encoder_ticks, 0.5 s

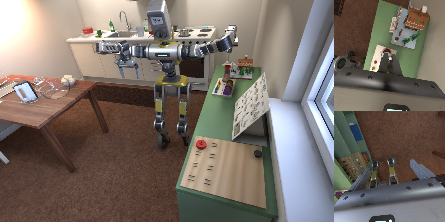R joints 116 44 -91 112 -66 98 -111, 373 -155 306, 0 0 -100, 0 -100 0, 110. L joints -58 134 -129 124 -118 -62 3, -176 476 302, -47 0 -88, -1 100 0, 9. Torso joints 432. Base. Camera 1383 507 831, -75 -31 -59, -31 94 -10
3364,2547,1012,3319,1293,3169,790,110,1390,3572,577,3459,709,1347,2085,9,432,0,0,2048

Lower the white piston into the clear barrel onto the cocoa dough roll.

3365,2547,1013,3318,1294,3170,790,110,1434,3525,550,3402,641,1334,2261,7,431,0,0,2048
